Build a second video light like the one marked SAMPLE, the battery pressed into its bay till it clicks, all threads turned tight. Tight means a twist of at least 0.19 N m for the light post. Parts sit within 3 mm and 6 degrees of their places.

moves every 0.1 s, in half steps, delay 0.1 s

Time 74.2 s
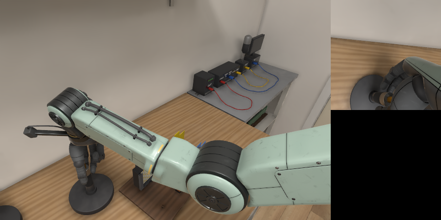C536 R444632350504592461491539592036t519528648i531583649m508584650r487549579e526576308

Rt500505500i500496500m500495500
Rt500507500i500494500m500494500
R500498502500502500500t500506500i500494500m500495500
Rt500500499i500495500m500499500
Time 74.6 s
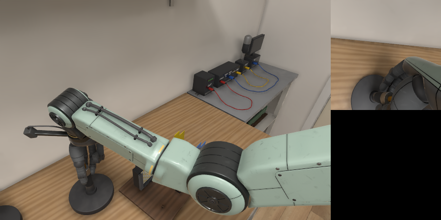C536 R444632350503592461491539592027t520532649i531579650m508578650r487549579e526576308

Rt500500499i500494500
R500500500t501510498i499496499m499495498
Rt502523494i498491497m499489496r500500497
Rt502528492i498490496m499487495
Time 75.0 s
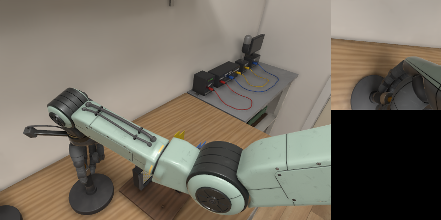C536 R444632350503592461492539592025t519532649i531575651m508577650r487549579e526576308

Rt502525493i498489496r500500496
R502500500498504500500t502525492i498488496m500486494r500500497
R501500502496516499500t503528491i498487495m500484493r500500497
R503500503496528499500t503531489i498486495m499482492r500500497
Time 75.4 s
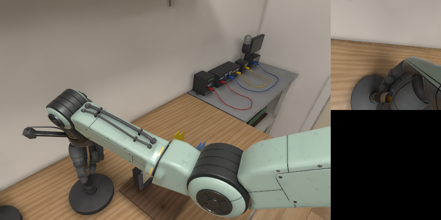C536 R444632350502593463493537592021t520535648i531574650m508577650r487549575e526577308

R505500503496538501500t503533489i497485495m499481492r500501497
R505500503496544501500r500501497
R505500503496540499500r500501497
R505500503494530499500
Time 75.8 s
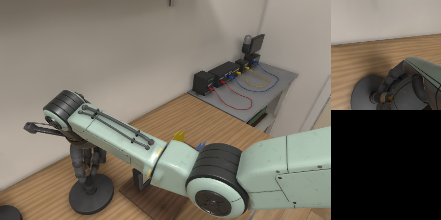C536 R444632350492593464517537591021t520536648i531574650m508577650r487550571e525576307

R503500503494518501500t503532488r500501497
hold
hold
R505500503494524501500
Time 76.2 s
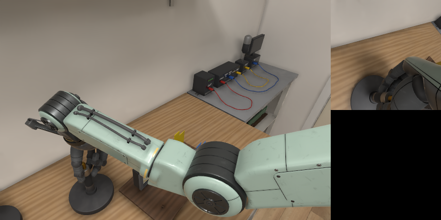C536 R444632350487593465531537588021t519536648i531574650m508578651r487551568e524575307

R506500501494546501500
R506500501495546503500
R506500501495536503500
R506500501493520503500
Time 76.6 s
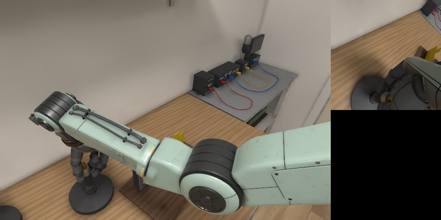C536 R444632350479593470551537578021t517536648i531573650m509578651r487551567e523573307

R504500501t507532489i498487495m498480491r500501500
hold
hold
R506500501493512503500
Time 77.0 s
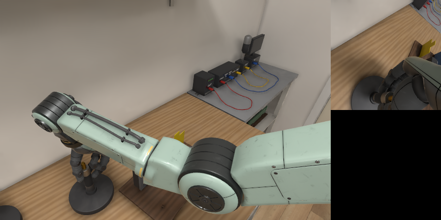C536 R444632350476593472557536573020t516536648i531573650m508578650r487552567e522573307

R506500499493522503500t509532489
R506500501493516503500
R504500501
hold
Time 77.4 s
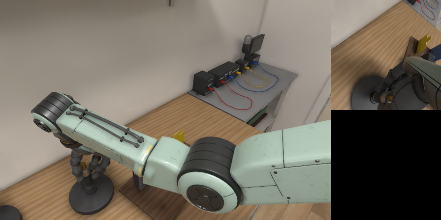C536 R444632350473593475564537568020t517536648i532573650m507577650r487552567e522572307

hold
R504500501493510503500
R506500501493518503500
hold
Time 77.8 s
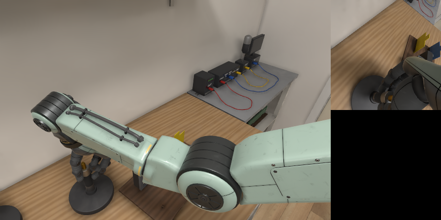C536 R444632350472593475567537565020t516536648i532573650m507578650r487552567e522572307

Rt510531489i496486495m500480491
hold
hold
R504500501493510503500
R506500501493518503500
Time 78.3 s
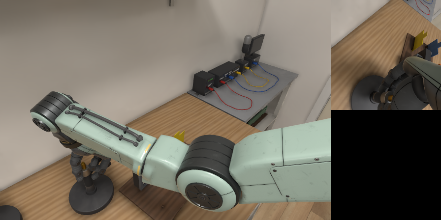C536 R444632350471593476569537562020t516536648i531573650m507577650r487552567e521571307

hold
R504500501t511531489
hold
hold
R504500501493520503500
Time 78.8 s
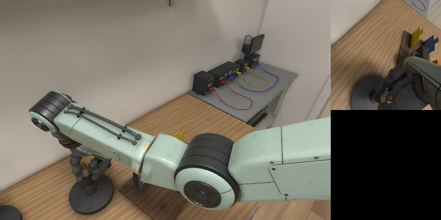C536 R444632350470593478573537558020t516536648i531573650m507578650r487552567e521571307

R506500499495536503500
R504500499495526503500t512531489i497485494m500479490
R504500501493510503500
hold
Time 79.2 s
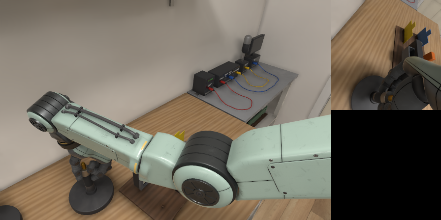C536 R444632350467593484581537546020t516536648i531573650m508578650r487552567e520569307

hold
R503500503495510505500
R504500501495516505500t513531489
R504500501495514503500
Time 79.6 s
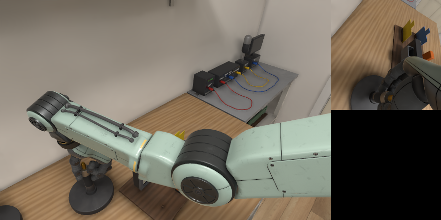C536 R444632349467593484582537544020t517536648i532573649m509578650r487552567e519569308

hold
hold
R504500499493510504500
R504500499493516504500t514532489
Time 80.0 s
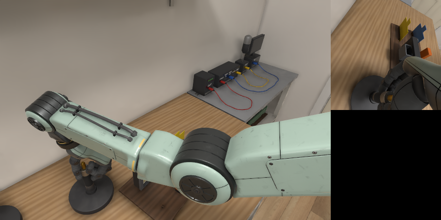C536 R444632350466593486584537540020t517536648i532573649m509578650r487552567e519568308

R504500499493514504500
Rt516532488
hold
hold
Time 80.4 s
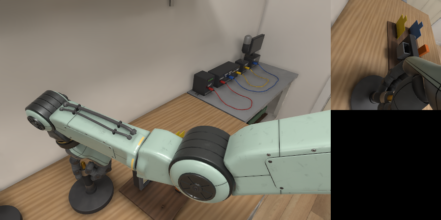C536 R444632350465593488586537534020t517536648i532573649m510578650r487552567e518567308

R504500499493510504500
R504500499493516504500
R504500499495514505500
Rt515532489i495483494
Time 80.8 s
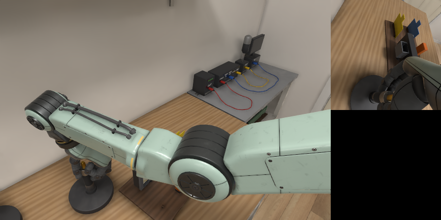C536 R444632350464593490588537530020t518536648i533574649m509576650r487552567e518567308

hold
hold
Rt508517496i497491497m499490496
Rt500501500i501500500m500501500
Rt500500499
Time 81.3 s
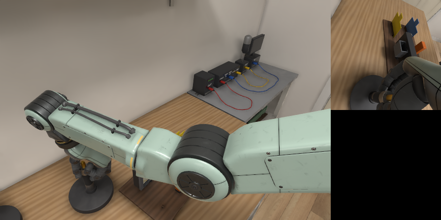C536 R444632350464593491589537528021t519535649i532575650m509575649r487552567e518567308

Rt500500499i500501500m500502500
R502500500495502503500t501501499m500502500
R502500500t501501500i499501500m500502500
Rt501497500i500505499m500505500r500500501
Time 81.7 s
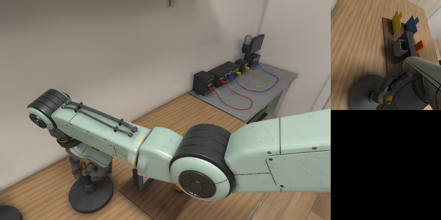C536 R444632350463592489588539527025t518532648i533577650m509577649r487552567e518567309

Rt501493500i500511499m500509500r500498505
Rt501491500i499511500r500497508
Rt501494501i498506501r500497508
Rt500499501i498500501r500499506
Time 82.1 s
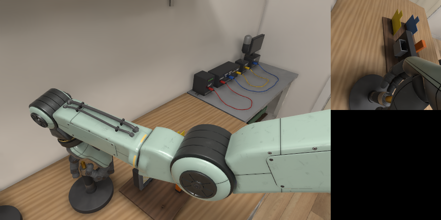C536 R445632350462592489588539526043t519525648i532587649m509586649r487549574e519567309

Rt500502500m499501500r500500504
Ri500499500
Rr500500502
hold
hold
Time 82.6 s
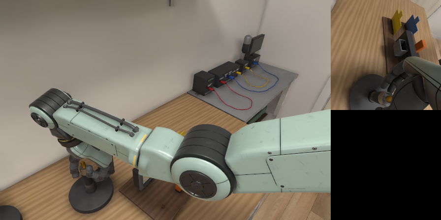C536 R445632350462592489588539526042t520526649i531586650m508587649r487548580e519567309

R499500504t500503500i500497500m500497500
R499500506500498500500i500498500m500499500
R499498506500488500500t501511498i499494499m500496499r500500497
R499498504500474500500t500501500i500499500m500499500r499500500
R497500503500454500500t500504500i500497500m500498500r500500499
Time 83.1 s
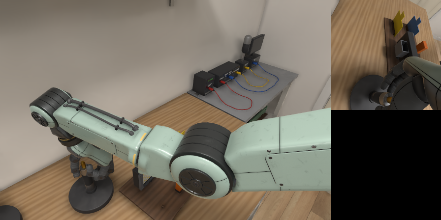C536 R444632350463592487587539530035t520530648i531584650m508585649r487548579e519567309

R497500503500436500500t499497501i500502501m500500501r500500502
R497500503500428500500i500501500
R497500505502426500500r500500501
R495500505502428500500
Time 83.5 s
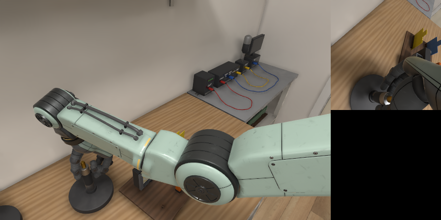C536 R444632351472592472566539564034t520530649i530583650m508584650r486548580e521570309

R496502501500436500500
R496500501500450502500
R500500500500474502500
R500500500
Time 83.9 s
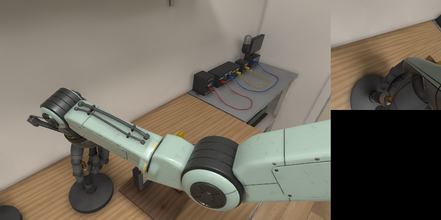C536 R444632351488592463528539588035t520529649i531583650m508584650r486548580e524574308

hold
hold
Rt500503500i500498500m500498500
R500500500500502500500t500506500i500495500m500495500
Rm500495500
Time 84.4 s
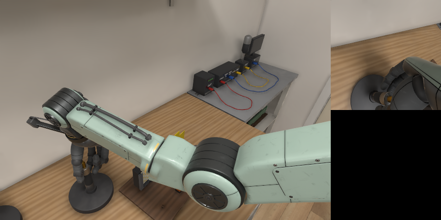C536 R444632351489592462526539588035t520529649i531583650m508583650r486548580e524574308

Rt500501500i500495500m500495500
R500500502t500499500i500495500m500495500
R500500502500502500500i500495500m500495500
Rt500502500i500499500m501500500
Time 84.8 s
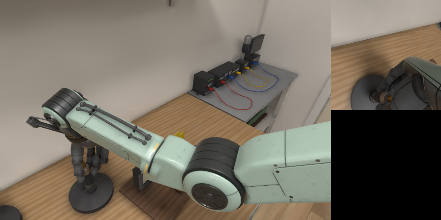C536 R444632351489592462526539588026t519532649i531577650m508577650r486548580e524574308

Rt501515496i499496498m500496497r500500498
Rt503528491i498490496m499490495r500500496
Rt504534488i498485495m499484493
R500500502500502500500t504531489i498485495r500500496
